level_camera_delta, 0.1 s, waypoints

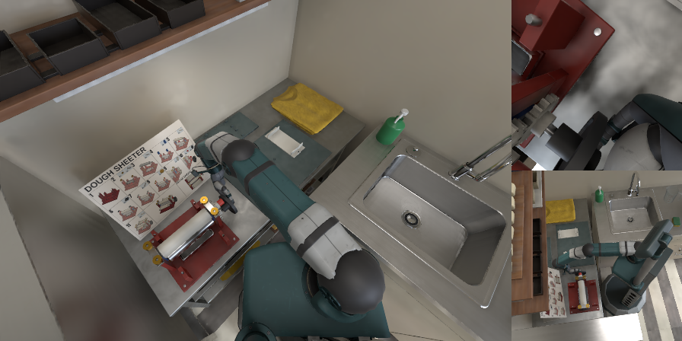R -104 849 382, 62 23 -75, -16 97 16, 14, tips 16 27 124, 16 65 125, 6 45 63. Base. Camera 917, 0 85 53, 100 0 0

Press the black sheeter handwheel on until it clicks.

R496500495500500500486t504536485i506466484m500499501 B500500500
